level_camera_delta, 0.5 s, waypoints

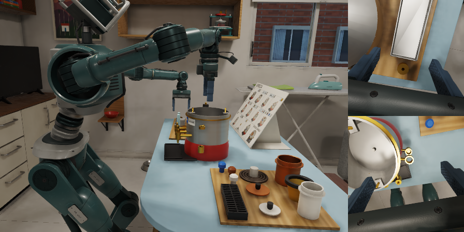R 130 152 960, 0 100 0, 0 0 -100, 110. L 52 344 1587, -2 96 -29, -100 1 7, 82. Base. Camera 428, 0 24 97, 100 -2 0

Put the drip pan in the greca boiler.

R531540368499521500500 L500527500501500500492 B500500500
